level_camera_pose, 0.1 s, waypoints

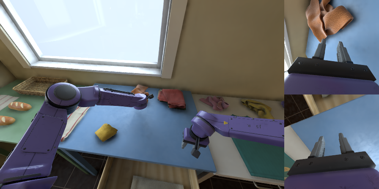R 235 549 226, 0 100 0, -96 0 28, 43. L -40 554 558, -13 69 71, 17 72 -67, 35. Base. Head 9 41. Camera 1452, 0 66 75, 100 0 0
R559637306500600500404500528043 L490638389487569571517572433035 B500500500 E500500

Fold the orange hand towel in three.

R559638306500600500404500527043 L490641393487564575512576437035 E498500
